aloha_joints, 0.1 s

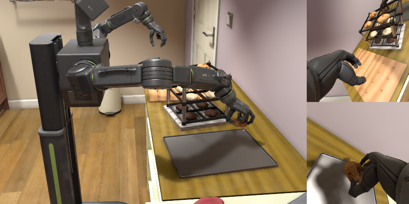R joints 107 32 -120 82 69 -56 74, 658 -195 952, 0 -1 -100, 97 -23 1, 32, tips 13 9 92, 13 71 93, 5 37 54, -8 34 49, -18 34 44. L joints 89 105 -56 124 107 -79 5, 353 392 1128, 0 0 -100, -95 32 0, 33, tips 12 -17 105, 20 -62 105, 5 -62 105, -8 -34 55, -18 -33 50. Torso joints 689. Camera 319 -1362 1551, 0 92 -39, 100 -1 -1
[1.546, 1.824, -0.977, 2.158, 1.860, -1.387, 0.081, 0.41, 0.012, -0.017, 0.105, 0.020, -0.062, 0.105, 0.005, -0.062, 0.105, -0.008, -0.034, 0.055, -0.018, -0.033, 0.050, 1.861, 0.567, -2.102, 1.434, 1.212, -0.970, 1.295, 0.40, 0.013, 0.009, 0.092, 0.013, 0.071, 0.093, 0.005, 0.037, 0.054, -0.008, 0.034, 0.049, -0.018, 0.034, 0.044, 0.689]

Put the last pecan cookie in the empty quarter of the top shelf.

[1.547, 1.822, -0.975, 2.156, 1.860, -1.390, 0.082, 0.40, 0.012, -0.018, 0.105, 0.020, -0.062, 0.105, 0.005, -0.062, 0.105, -0.008, -0.034, 0.055, -0.018, -0.033, 0.050, 1.976, 0.596, -2.073, 1.591, 1.284, -0.989, 1.191, 0.21, 0.013, 0.015, 0.091, 0.014, 0.064, 0.092, 0.005, 0.038, 0.053, -0.008, 0.035, 0.048, -0.017, 0.034, 0.043, 0.688]
